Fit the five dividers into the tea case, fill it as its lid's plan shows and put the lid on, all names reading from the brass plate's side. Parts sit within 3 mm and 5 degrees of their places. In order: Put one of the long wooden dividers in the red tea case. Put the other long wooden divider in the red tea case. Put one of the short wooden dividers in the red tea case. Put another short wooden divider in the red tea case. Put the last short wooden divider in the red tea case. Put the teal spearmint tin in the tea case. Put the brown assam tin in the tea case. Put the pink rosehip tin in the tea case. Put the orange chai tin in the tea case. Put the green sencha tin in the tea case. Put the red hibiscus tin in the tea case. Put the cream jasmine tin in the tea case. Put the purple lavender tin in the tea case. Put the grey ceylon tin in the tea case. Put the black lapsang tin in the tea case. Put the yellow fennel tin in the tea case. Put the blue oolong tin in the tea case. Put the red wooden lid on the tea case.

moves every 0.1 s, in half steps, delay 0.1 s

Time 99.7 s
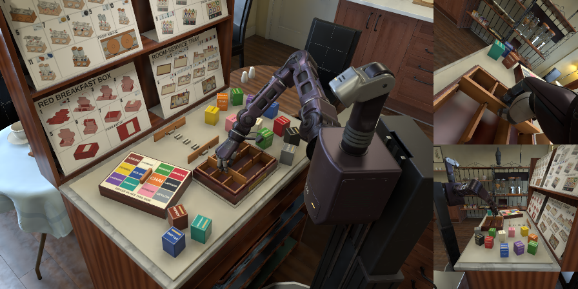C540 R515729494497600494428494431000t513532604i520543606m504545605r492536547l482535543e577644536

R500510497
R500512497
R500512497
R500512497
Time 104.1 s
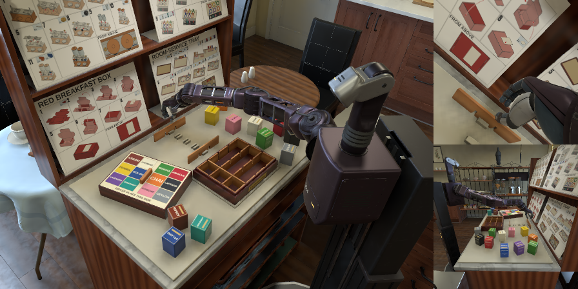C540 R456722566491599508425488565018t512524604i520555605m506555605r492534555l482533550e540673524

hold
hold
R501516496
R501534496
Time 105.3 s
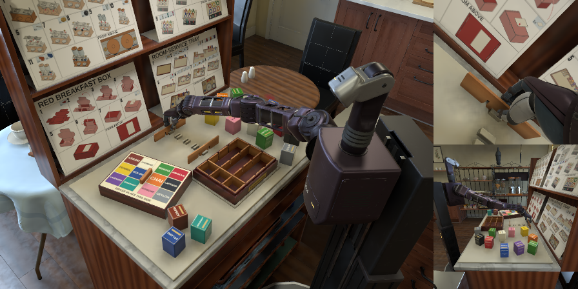C540 R456736566491599508425488565003t512530605i520546606m506546606r492534555l482533550e537679520

Rt500503499i499498499m499498499
Rt501509496i498496497m499497497r500500498l500500499
Rt502515494i498494497m499494496l501500498
Rr500500497
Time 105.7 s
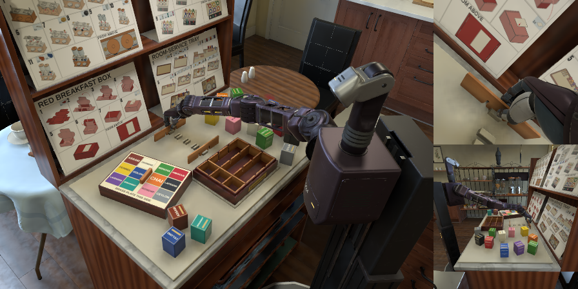C540 R456736566491599508425488565001t513532604i520545605m505545605r492534554l482533548e537679520

R503494497i499493497l501500498
R503484497r500500498l500500498
R501472499r500500498l500500498
R501454499r500500498l500500498
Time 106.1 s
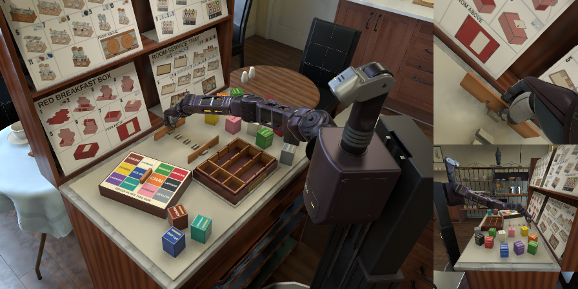C540 R456733566491599508425488565000t512532604i520545605m505545605r492534551l482533546e538678521

R503440497
R501430496r500500498l500501498
R501430496
R501442499
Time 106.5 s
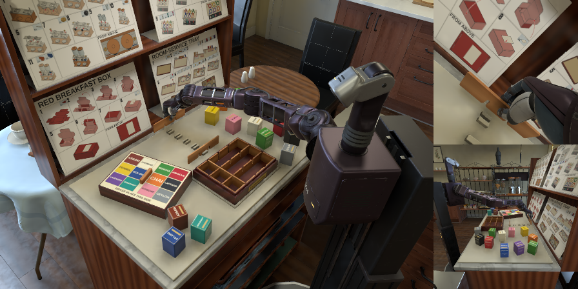C540 R456720566491599509425488565000t512532604i520545605m505545605r492534549l482534544e541673524

R501458499r499501498l500501499
R501478499
R503492497
hold
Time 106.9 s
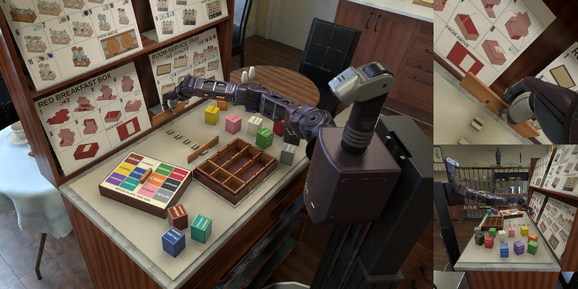C540 R456715567491599508425488565000t512532604i520545605m505545605r491535547l482535543e541671525

hold
B499499499
Rt501513495r500501499 B495494491
B488483477
B479472461
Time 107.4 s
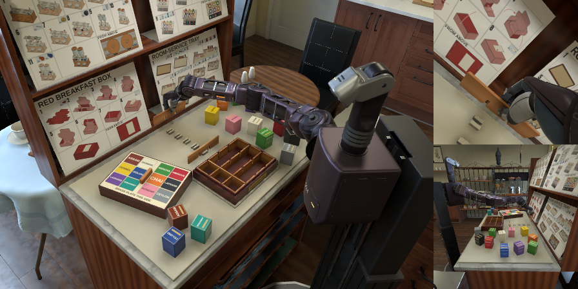C540 R459715570492599509426488567000t512532604i520545605m505545605r491535547l482535543e547671530

B471463448
B465457439
R504496499499500501500 B463454435
B464456437
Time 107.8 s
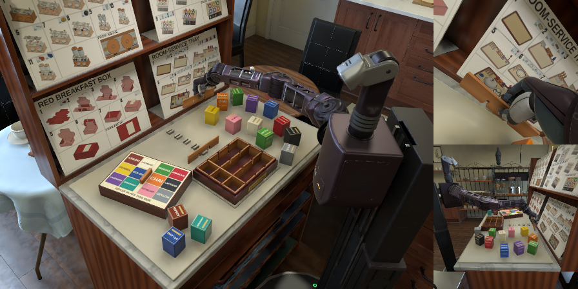C540 R505715614493599509440488579000t512532604i520545605m505545605r491536547l482535543e580671556

B468460442
B475468454
B483478469
R493498490 B491489485
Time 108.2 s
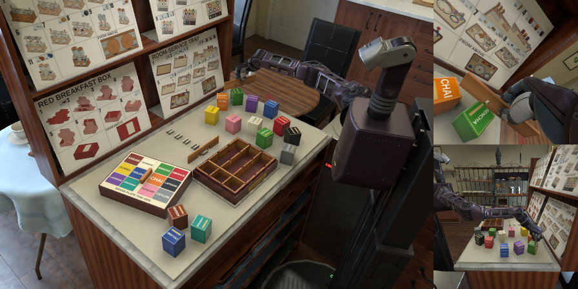C540 R542715639493599510451488587000t512532604i520545605m505545605r491536547l482535543e610671572

hold
hold
hold
hold
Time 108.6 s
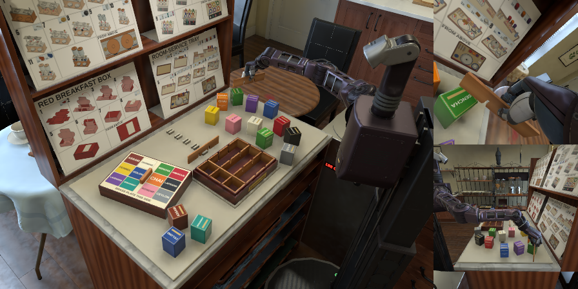C540 R545714640494599511452488587000t512532604i520545605m505545605r491536547l482535543e611671572

hold
hold
hold
hold
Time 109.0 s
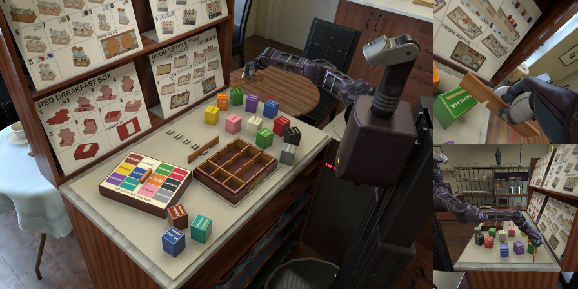C540 R545715640494599510452488587000t512532604i520545605m505545605r491536547l482535543e611671572

hold
hold
R493498487500492500500
R481498474500484500500
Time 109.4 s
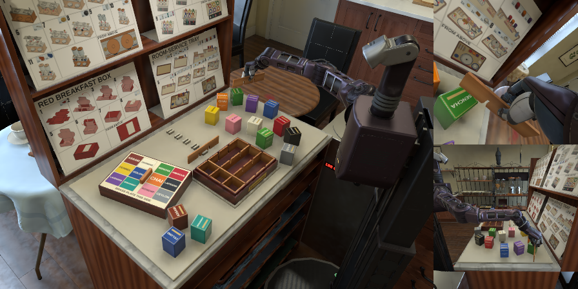C540 R544715640494599510451488586000t512532604i520545605m505545605r491536547l482535543e611671572

R468498458500472500500
R460498444500462500500
R452496421500450500500
R448496403500442500500
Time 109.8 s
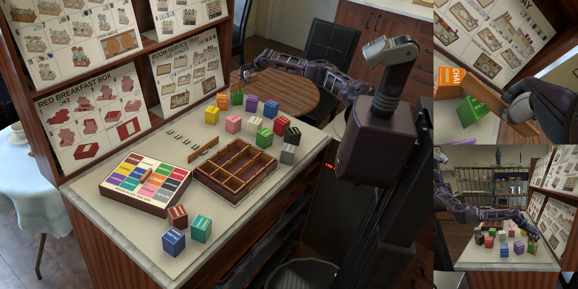C540 R535715626491599508426488566000t512532604i520545605m505545605r491536547l482535543e613671572

R452496390500436500500
R458498382499436501500
R468498378499436501500
R477498375499438501500
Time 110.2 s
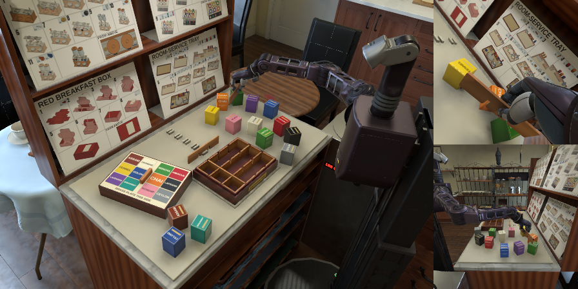C540 R527714605489599504406488532000t512532604i520545605m505545605r491536547l482535543e617672573

R484498374499442501500
R489498374499444499500e508498500
R498500374499446499500e504496501
R502498373497448500500
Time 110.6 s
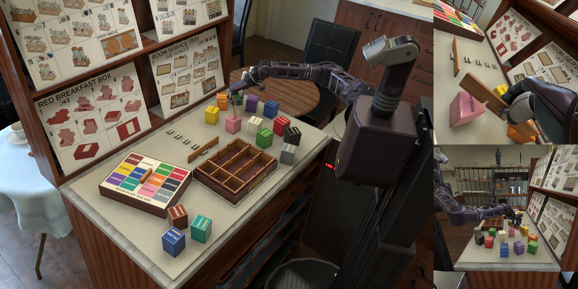C540 R525714579488599500401488492000t512532604i520545605m505545605r491536547l482535543e619672573

R508498373497450500500t502513495m500493496r500501500
R512498374500452500500
R518500374500454500500
R519500373499454499500
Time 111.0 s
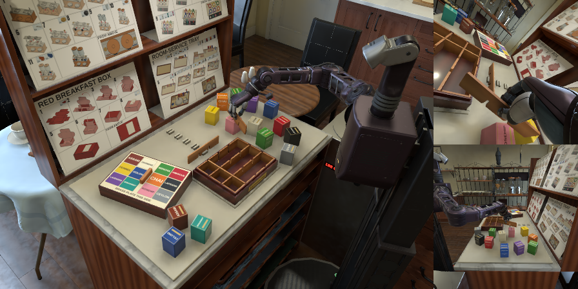C540 R527714553488599496410488459000t513532604i520544605m506545605r492536547l482535543e618673572

R522502373499456499500
R525504376499458499500
R526508386499462499500
R526512400499468499500
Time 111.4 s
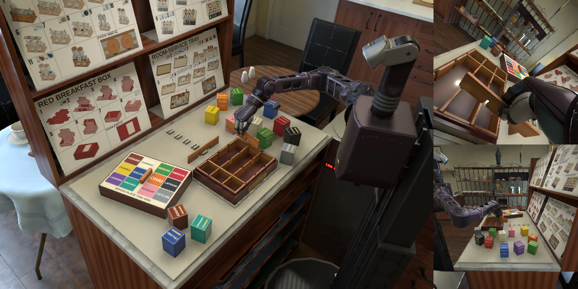C540 R532715528491599493426488434000t513532604i520544605m506545605r492536547l482535543e614678571

R518518427500478500500
R512522455500486500500
R505514479
R502504493497498500500
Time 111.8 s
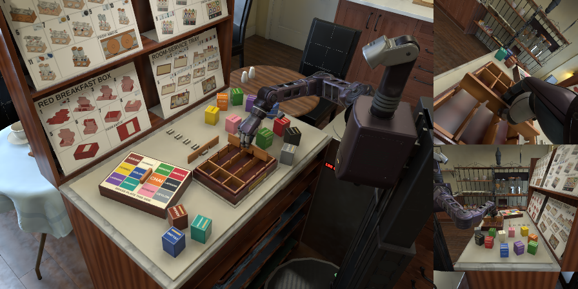C540 R535719517492599492434488426000t513532604i520544605m506545605r492536547l482535543e611681569

hold
hold
R500500497503500500500
R500504494508502500500
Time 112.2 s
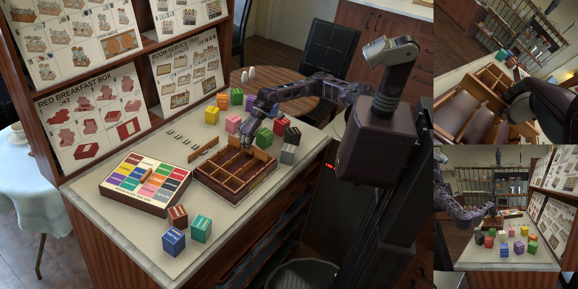C540 R535719517492599491434488426000t513532604i520544605m506545605r492536547l482535543e611681569

R500508494516504502500
R500510497513504502500
R500510497507502502500
R501510496
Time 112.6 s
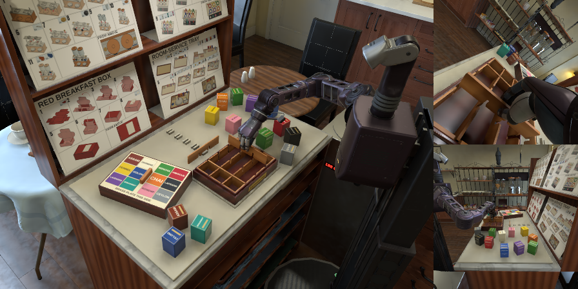C540 R535721517491600499433493426000t513532604i520544605m506545605r492536547l482535543e611682569

R503510494501500501500
R503510494
R503510497500500500500
R500510500497500497500
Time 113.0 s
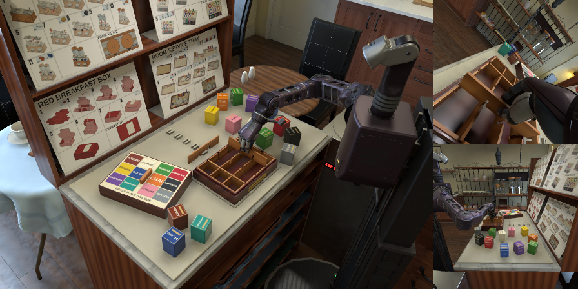C540 R536724517490600499433493426000t513532604i520544605m506545605r492536547l482535543e611683569

R500510503496500496500
R497508500496500496500
R497506497497500497500
R497506497
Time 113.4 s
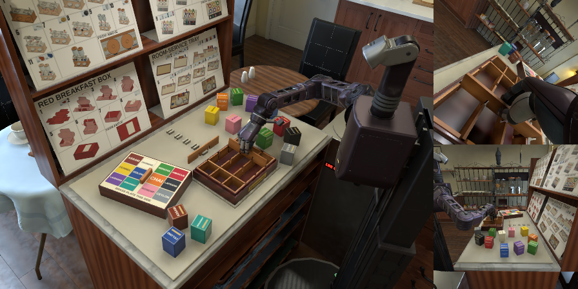C540 R535725517493600497432493427000t513532604i520545605m506545605r492536547l482535543e611684568

R500506500499500499500
R501508499
R501510499
R500510497
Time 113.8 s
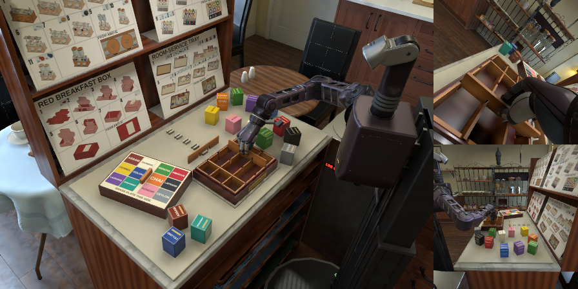C540 R535728517494600496432493427000t513532604i520545605m506545605r492536547l482535543e611684568

R500510497
R500512497
R501512499
R501510499
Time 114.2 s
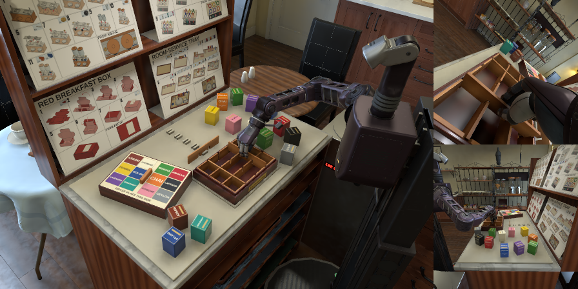C540 R535730517494600496432493427000t513532604i520545605m506545605r492536547l482535543e611685567

R501510499
R501512499
R501512499
R501512499e499496501
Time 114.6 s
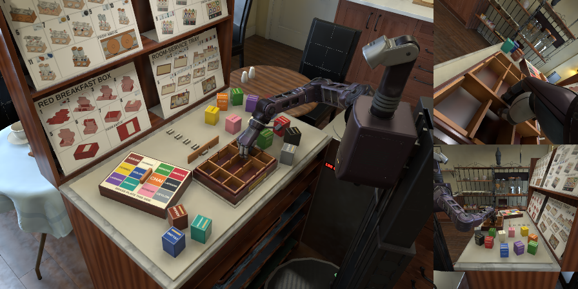C540 R535732517494600496432493427000t513532604i520545605m506545605r492536547l482535543e611686567

R500512497
R499508499
hold
R501500499
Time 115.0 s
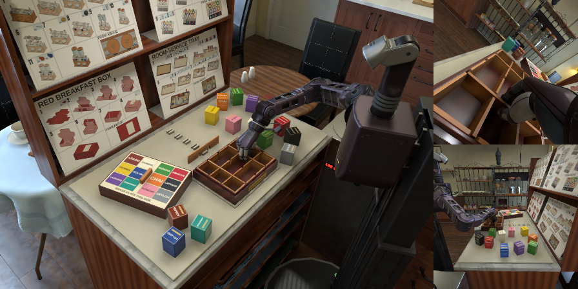C540 R535734517494600496432493427000t513532604i520545605m506545605r492536547l482535543e611686567

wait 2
R501498499t501507498i499496499m499496499
Rt500501500i500499500m500499500
Rt500498500i500502500m500502500
R500496497t500496500i500504500m500504500
R500480497t500495499i500505499m500504499
R500456497t500500499i500501500m500501500
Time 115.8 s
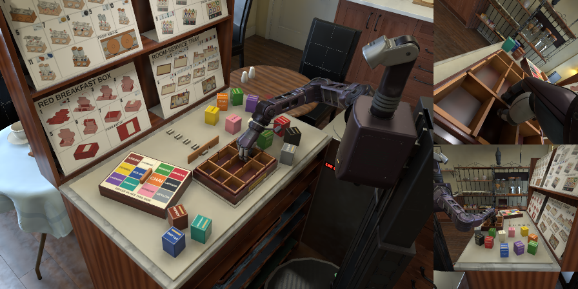C540 R535733517494600496432493427007t513529604i521548605m506549605r492536547l482535543e611685567

R496428499500504500500t500497500i500505500m500505500r500500503l500498502
R490410501501512499500t500497501r500498505l500498504
R467428509501534499500t500496501i499504500m499504500r500497504l500499503
R446458519501556499500r500499504l500500502
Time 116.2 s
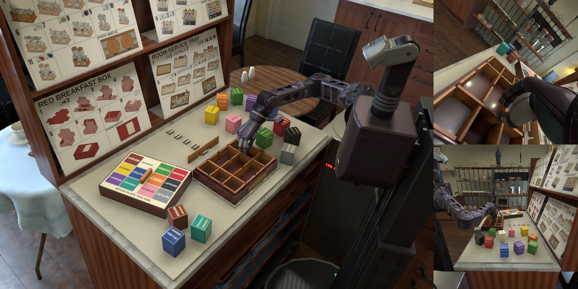C540 R534718518494600497428493431015t512526604i521553605m506553605r492535551l482533546e608680569

R435482522500568497500r500499504l501500501
R433492523501572496500r500500503l501500501
R433498523503572497500l500500501
R433498523501570499500r500500501l500500501e441510474
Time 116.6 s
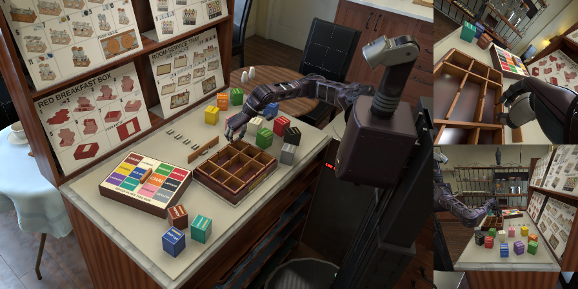C540 R520715523496600500404496473017t512524604i520554605m505554605r492534555l482533547e598684565

R435500524500570497500l500500501e437488478
R435500524500570497500l500500501e431472478
R435502524501570499500l500500501e426464472
R433508523501570499500l500500501e424458468
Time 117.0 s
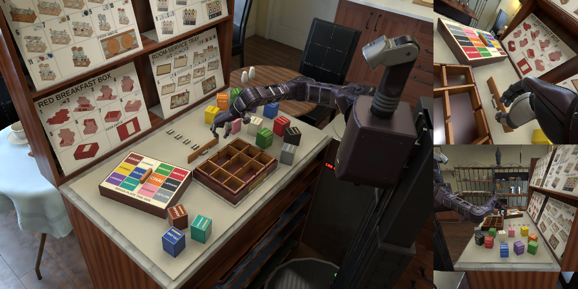C540 R506715528499600501403498523017t512524604i520554605m505554605r492534555l482533548e584679559

R437518522500566497500l500500501e426452463
R447526520499558499500e436458462
R469534514500538500500e459474472
R487538507501518501500l501500501e479490484
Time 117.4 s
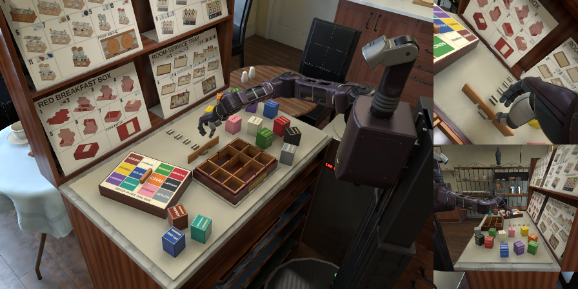C540 R494719533500600500422500563017t512524604i520554605m505554605r492534556l482533549e571671552

R499526501e490498493
hold
hold
hold
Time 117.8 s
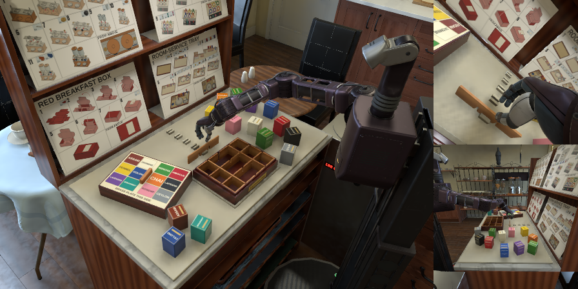C540 R493723534500600500425500566017t512524604i520554605m505554605r492534556l482533550e570671551

R500516497e499500499
R500532497500498500500e497500497
R501544499e499508496
R501546499t500504500i500496500m500495500
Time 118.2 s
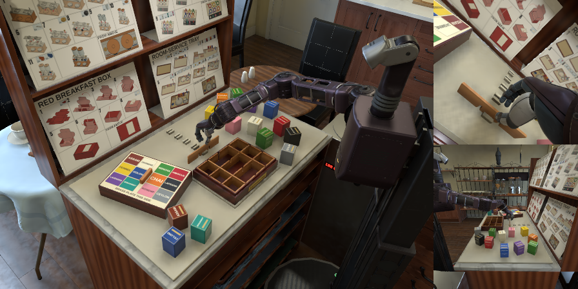C540 R493729533500600500424500565017t512524604i520554605m505554605r492534556l482533550e570672551

R501540499
R500526497t500504500i500495500m500495500
R503514497t500504500i500495500m500495500
Rt500504500i500495500m500495500
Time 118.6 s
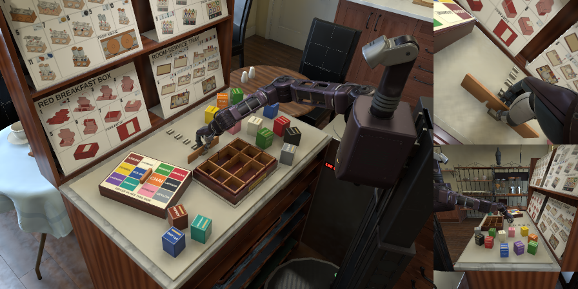C540 R493736534500600500424500566007t513529604i520549605m505548605r492534556l482533550e570675549

Rt500504500i500495500m500495500
Rt500504500i500495500m500495500
Rt500505499i499498499m500498499l500500499
Rt501510496i499496498m499496497r500500498l500500498
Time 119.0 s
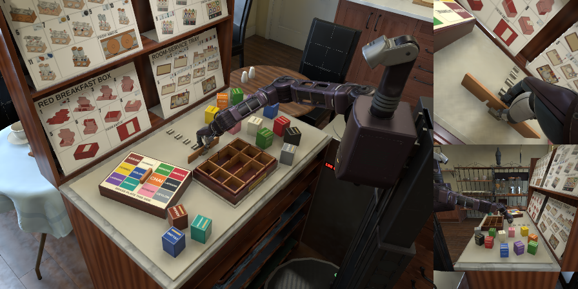C540 R493736534500600500424500566002t513531605i520545606m505545606r492534556l482533550e570675549

Rt502515493i498494496m499494495
Rt502514494r500500497l501500498
R500494497t502514495i498492497m500492496l501500498
R500480497m500492497r500500498
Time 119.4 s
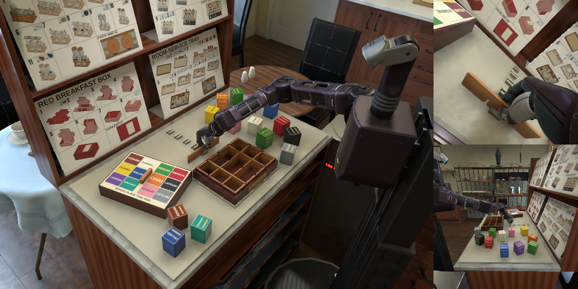C540 R493735534500600500424500566000t513532604i520545605m505545605r492534552l483533547e570675549

R501462496r500500498l500500498
R504438496500496500500e501456516
R509420492500490500500r500500498l500500498e500426520
R524424479500470500500e521428533
